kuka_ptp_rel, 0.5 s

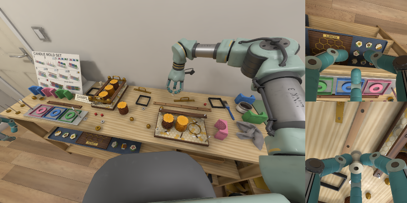R joints 108 25 -113 76 -99 95 39, 586 -172 150, 0 0 -100, -93 37 0, 15, tips 0 -16 145, 14 8 145, -14 8 146. L joints 97 91 -96 90 -128 103 84, 366 637 110, 10 10 -99, -46 89 4, 30, tips 0 23 146, 20 -12 147, -20 -12 147. Torso joints 332. Base. Head -4 45. Camera 103 -11 549, 70 -4 -71, -7 -100 0

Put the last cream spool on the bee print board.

R: PTP_REL {A1 0.09, A2 0.98, A3 0.08, A4 0.82, A5 -0.03, A6 -0.30, A7 -0.01}
R: GRIP(0.7)
L: PTP_REL {A1 0.38, A2 0.39, A3 0.43, A4 1.65, A5 -0.97, A6 1.10, A7 0.67}
L: GRIP(30.5)
SET_base({forward 17.9, left 64.8, turn_left -12.65})
